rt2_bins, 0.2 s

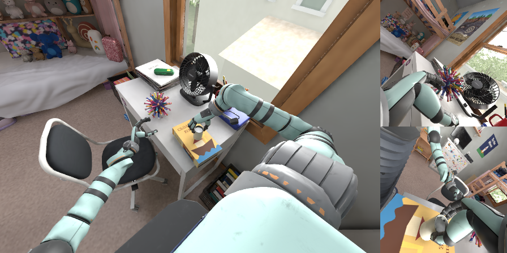R 340 -346 867, 0 0 -100, 51 86 0, 33, tips 12 15 104, 18 61 105, 4 61 105. L 508 -210 832, -11 -99 6, -99 11 5, 65, tips 8 -1 104, 18 -78 105, 3 -79 105. Camera 130 -56 1336, 41 -46 -79, -65 -75 10

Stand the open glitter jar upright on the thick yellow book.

0 128 128 124 128 128 127 197 128 128 128 128 128 128 128 128 128 128 128 128 128 128 128 50 128 128 128 128 128 128 128 128 128
